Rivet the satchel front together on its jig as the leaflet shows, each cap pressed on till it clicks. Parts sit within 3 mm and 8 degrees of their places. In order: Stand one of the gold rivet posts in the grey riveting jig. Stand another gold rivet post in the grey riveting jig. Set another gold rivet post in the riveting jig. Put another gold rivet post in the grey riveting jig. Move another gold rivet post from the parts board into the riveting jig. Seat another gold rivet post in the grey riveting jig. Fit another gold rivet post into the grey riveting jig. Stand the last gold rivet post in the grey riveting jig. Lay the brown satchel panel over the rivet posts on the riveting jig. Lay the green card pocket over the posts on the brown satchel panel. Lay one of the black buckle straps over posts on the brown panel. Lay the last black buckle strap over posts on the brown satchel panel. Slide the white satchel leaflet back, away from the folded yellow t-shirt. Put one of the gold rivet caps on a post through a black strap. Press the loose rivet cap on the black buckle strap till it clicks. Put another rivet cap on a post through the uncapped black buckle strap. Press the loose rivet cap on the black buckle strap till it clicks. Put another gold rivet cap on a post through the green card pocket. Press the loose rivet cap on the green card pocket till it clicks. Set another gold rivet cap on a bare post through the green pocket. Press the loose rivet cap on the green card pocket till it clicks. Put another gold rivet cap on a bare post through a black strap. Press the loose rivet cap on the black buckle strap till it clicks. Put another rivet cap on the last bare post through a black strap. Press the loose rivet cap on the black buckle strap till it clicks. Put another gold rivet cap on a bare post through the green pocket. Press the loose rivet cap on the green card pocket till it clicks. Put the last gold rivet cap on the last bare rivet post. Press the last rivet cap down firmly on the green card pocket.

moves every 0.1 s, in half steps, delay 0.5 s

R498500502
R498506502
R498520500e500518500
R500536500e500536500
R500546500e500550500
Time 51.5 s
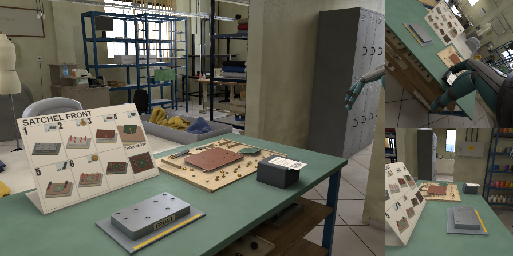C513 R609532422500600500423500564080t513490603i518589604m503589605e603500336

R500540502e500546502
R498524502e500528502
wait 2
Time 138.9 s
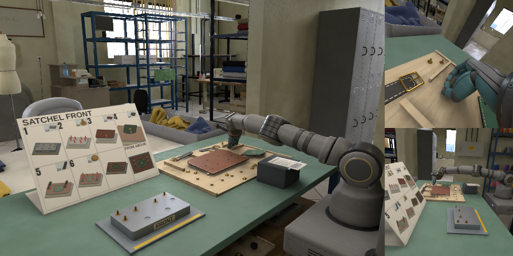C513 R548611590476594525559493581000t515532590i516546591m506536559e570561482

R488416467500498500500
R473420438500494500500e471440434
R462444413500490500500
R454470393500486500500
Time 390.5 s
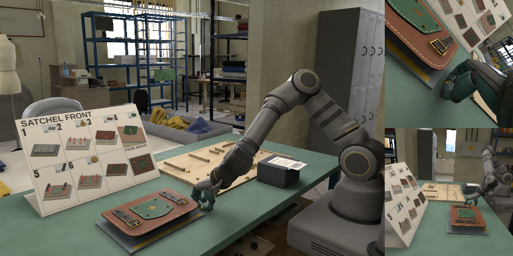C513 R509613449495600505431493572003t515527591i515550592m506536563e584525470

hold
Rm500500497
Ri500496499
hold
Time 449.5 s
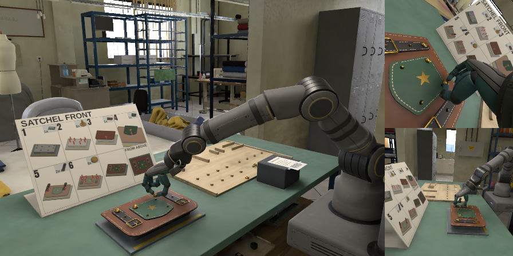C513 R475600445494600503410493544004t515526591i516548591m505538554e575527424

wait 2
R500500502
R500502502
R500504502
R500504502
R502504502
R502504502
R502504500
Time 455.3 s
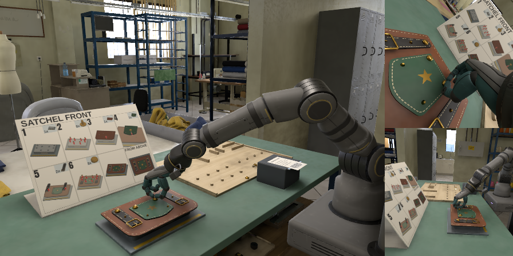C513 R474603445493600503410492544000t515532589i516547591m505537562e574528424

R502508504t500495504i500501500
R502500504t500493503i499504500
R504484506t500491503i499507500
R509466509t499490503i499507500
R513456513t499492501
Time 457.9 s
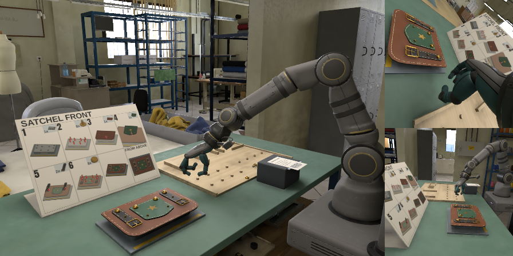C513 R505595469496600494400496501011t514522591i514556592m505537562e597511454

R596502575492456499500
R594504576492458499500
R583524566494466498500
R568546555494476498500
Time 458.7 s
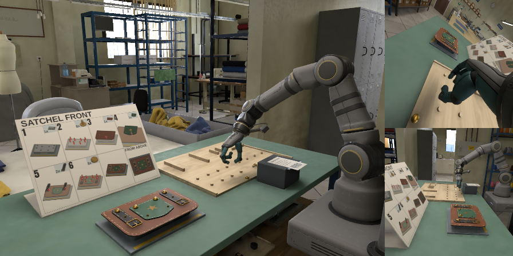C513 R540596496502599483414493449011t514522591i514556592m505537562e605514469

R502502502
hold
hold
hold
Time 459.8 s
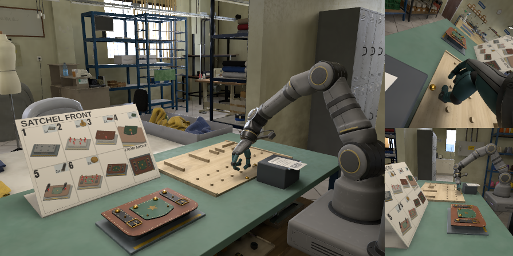C513 R547604501503598482417493445011t514522591i514556592m505537562e605518476

hold
hold
hold
Rt500503500i500497500
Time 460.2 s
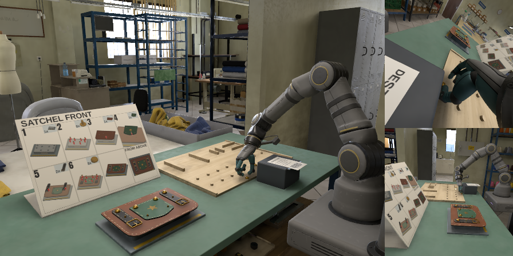C513 R551610499503598482417492445011t514522591i514556592m505537562e606518476

Rt500505500i500495500
Ri501495500
Ri501494500
Rt500502500i501494500
Ri500494500
Rt500499498i500498498
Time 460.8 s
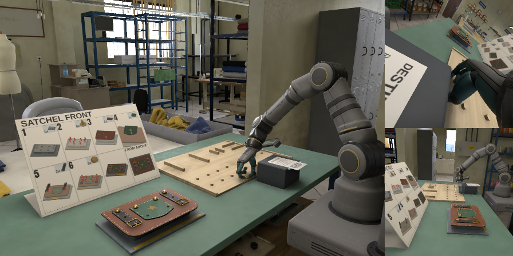C513 R551611499503598482417493445011t515523591i514556592m505537562e606518477

Rt501502498i501497497m500500497
hold
Rt501505498i501496498
Rt500505498m500500497
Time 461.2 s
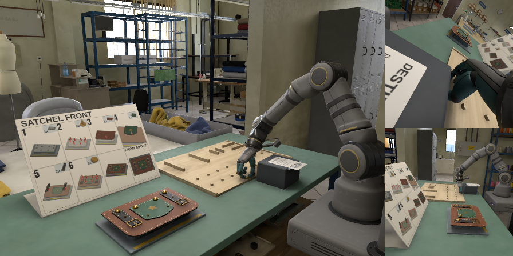C513 R551611499503598482417493445003t515527591i515549593m505537562e606518477

hold
Rm500500497
hold
R500498500m500500498
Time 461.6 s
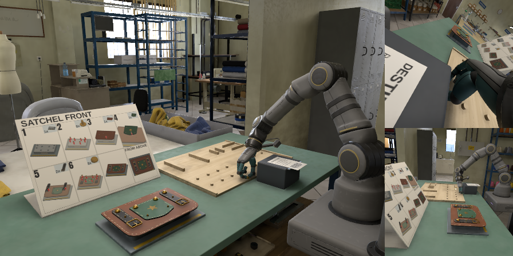C513 R551611499504598482417493445004t515526590i516548591m505537560e606518477

R498484500
R498466498
R492434495
R483410487
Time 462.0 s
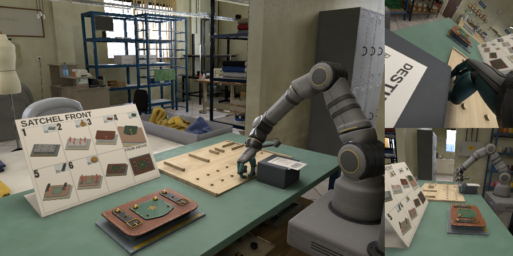C513 R551611499504598482417493445004t515526590i516548592m506537556e606518477

R468400472500502500500
R451408459500504500500
R430438441500510500500
R415468428498514500500
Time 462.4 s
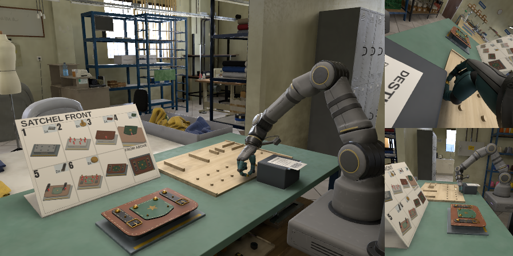C513 R551608499503598482417493444004t515526590i516548592m506537555e606517476

R406490420498516500500
R402498419498516500500
R400500417500518500500
R400500417500518500500
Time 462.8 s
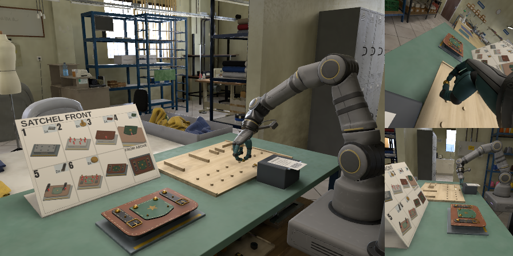C513 R544591494503598482416493446004t515526590i516548592m506537555e608512467

R402500415500518502500
R402500417500518502500
R402500417500518502500
R400500417500518502500
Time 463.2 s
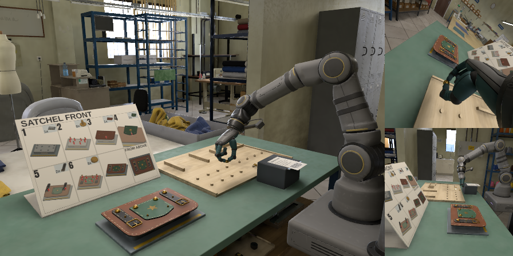C513 R528589479502598481411493454004t515526590i516548592m506537555e606511462

R400500417500518502500
R400500417500518502500
R400498417500518502500
R400500417500518502500
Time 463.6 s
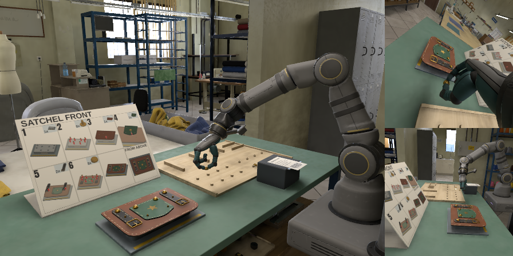C513 R510589464500598481407494464004t515526590i516548592m506537555e600512460

R400500417500520502500
R400500417502520502500
R400502419502518502500
R404508423502516502500
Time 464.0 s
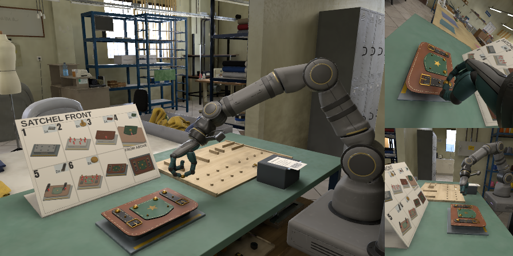C513 R492589449499598481404494474004t515526590i516548592m506537555e591515458

R419530434500512502500
R438552448500508502500
R460558469
R477548484
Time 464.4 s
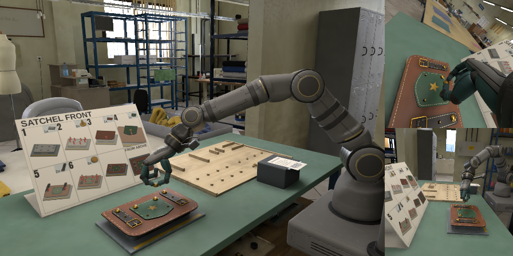C513 R474589434497598481401494486004t515526590i516548592m506537555e578522450

R490526495
R496510500500502502500
hold
hold
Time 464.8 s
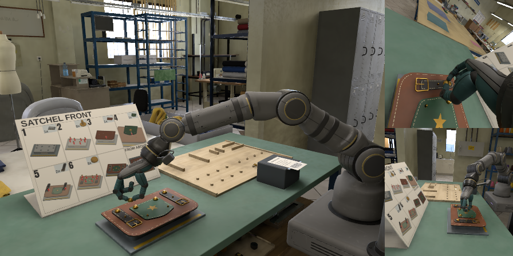C513 R460595422495598482400494492004t515526590i516548592m506537555e566535441

hold
hold
hold
R502508502
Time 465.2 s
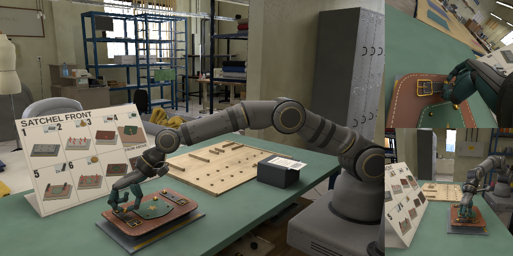C513 R458599420494598482400493493004t515526590i516548592m506537555e563540439

R502514502
R500514502
R500506502
hold
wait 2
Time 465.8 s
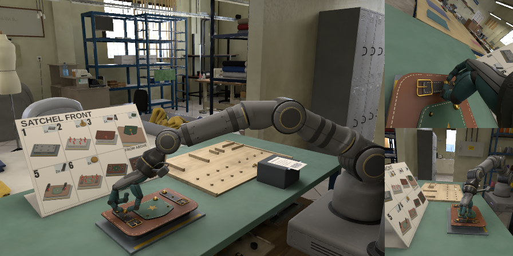C513 R458600421494598482400493493004t515526590i516548592m506537555e563540439

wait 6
R502500500
R502502500
R502504502
R500504502
R500504502
hold
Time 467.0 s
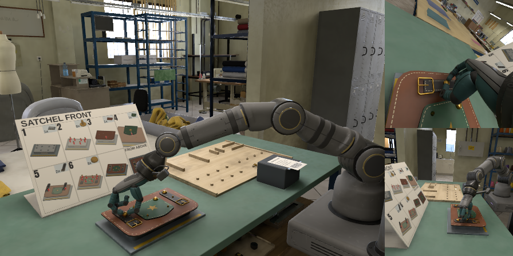C513 R458602421494598482400493493004t515526590i516548592m506537555e563540439

R502502502
hold
hold
hold
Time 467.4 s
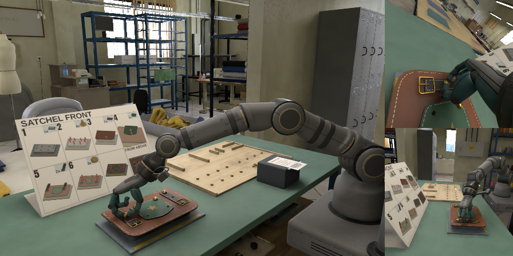C513 R458603421494598482400493493004t515526590i516548592m506537555e563541439

R500498502t500502499i500498499
R500496502t500499500i500499500
R502492502i500501500
R502488502t500498500i500502500
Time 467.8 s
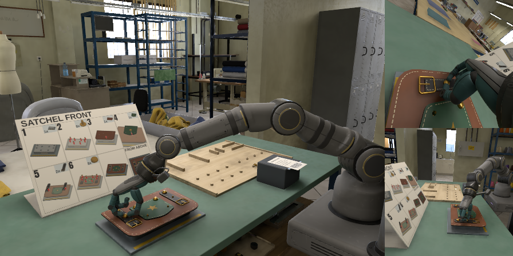C513 R458603420494598482400493493004t515526590i516548592m506537555e563541439

Rt500498500i500503500
Rt500499500i499504500m500500503
Rt500501500m500500505
Rm500500505
Rm500500504
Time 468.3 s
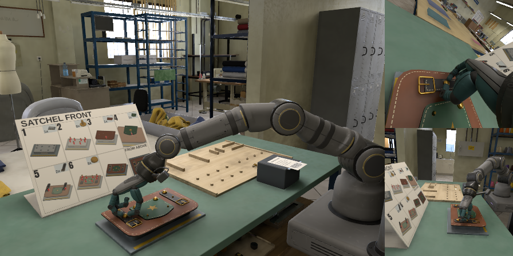C513 R458603421494598482400493493004t515526590i516548592m506537555e563541439

Rt500502500i500497500m500500503
Rt500505500i501495500
Ri501495500
hold
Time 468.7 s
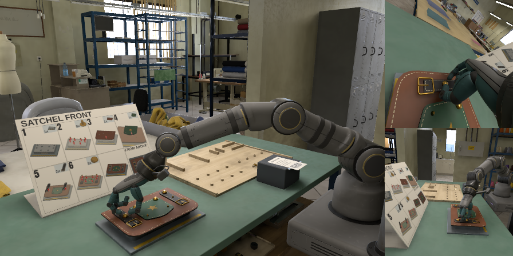C513 R458602421494598482400493493007t515524590i515553592m506537558e563540439

Rt500502500
Rt500499500i500498499
Rt501503498i501495497m500500498
Rt500499500i500499500m499500500
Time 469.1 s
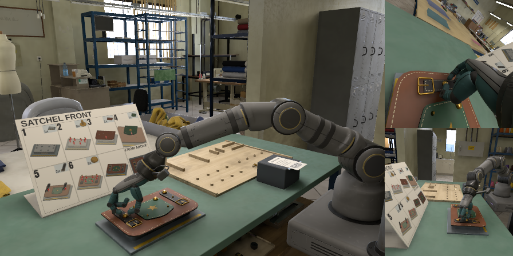C513 R458602421494598482400493493004t515527590i515551592m506537562e563540439

R500502502t500501501i500502501m500500501
R500506502i499503501m500500501
R500508502
R502510500
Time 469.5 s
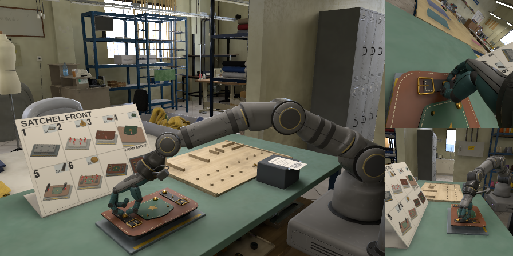C513 R458602421494598482400493493000t515530590i516547591m506537562e563540439

R502512500
R500512500
R500512502
hold
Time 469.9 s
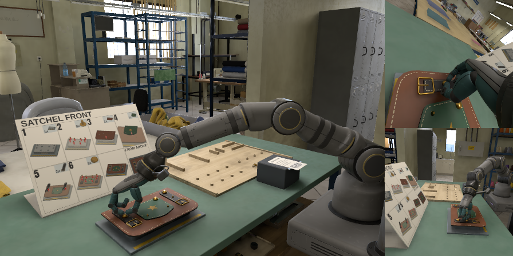C513 R458602421494598482400493493000t515531590i516547592m505537562e563540439

Rt500501500i500498499m500500499
Rt500504499i501495498m500500497
Rt500506498i501494497
Ri501493497m500500497
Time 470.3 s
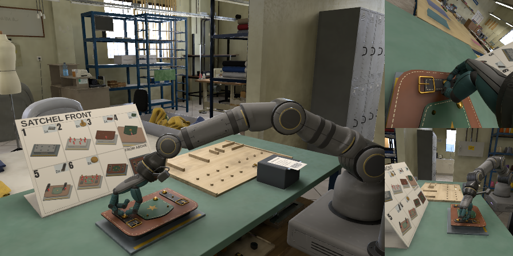C513 R458602421494598482401492493000t515532589i515548591m505537562e563541439

Ri501497499m500500497
R500506500t500502500i500498500m500500498
R500498502t500497501i499503501m500500501
R500484506t499491503i498510502m500500504
R501466516t500488504i498512502m500500505
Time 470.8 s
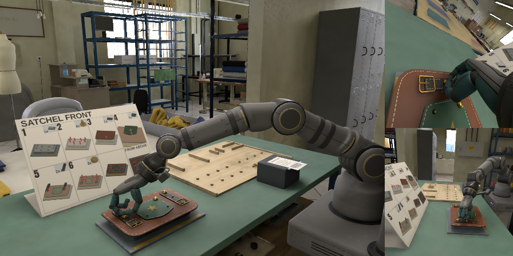C513 R458603421494598482401492493000t515534588i516544589m505537560e563541439

R502456524m500500503
R504460526t500495500
R503474520
hold
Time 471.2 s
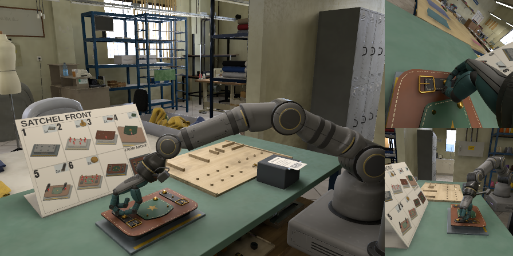C513 R458603421494598482400493493000t515533588i516545590m506537558e563541439

hold
hold
R513480513
R528462528
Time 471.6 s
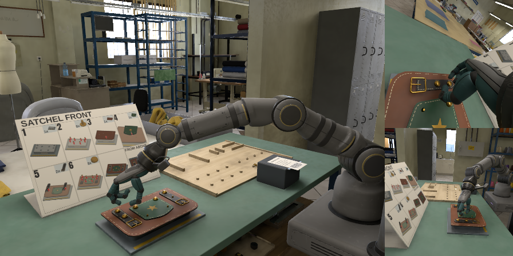C513 R458596424494598482400493493011t514523591i514556591m506537562e564538441

R554458552502502500500
R575470571502504500500
R590484586504506500500e574422527
R595492591504508500500
R597498593504508498500
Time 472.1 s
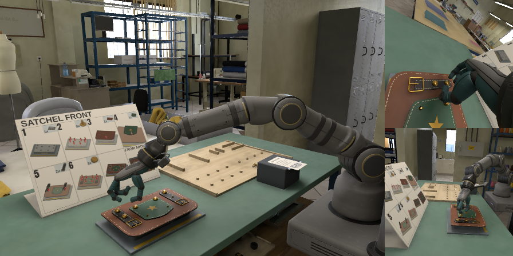C513 R458595425494598482400493493011t514522590i514556591m506537562e564537442

R597500593504508498500
R597500593504508498500
R599498593504508498500
R597498593504508498500
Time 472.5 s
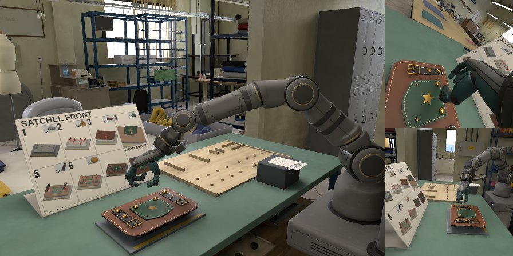C513 R470589436493598483400492495011t514522590i514556591m506537562e575525447

R597500593504508498500
R597500593504510498500
R597500593504508498500
R597500593504508498500
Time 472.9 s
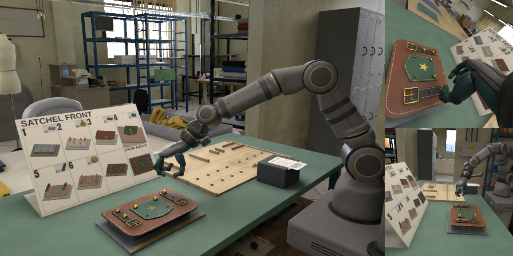C513 R489589455492599487400492501011t514522590i514556591m506537562e592513452

R597500591504508498500
R597500591504508498500
R597500593504508498500
R595500593504508498500
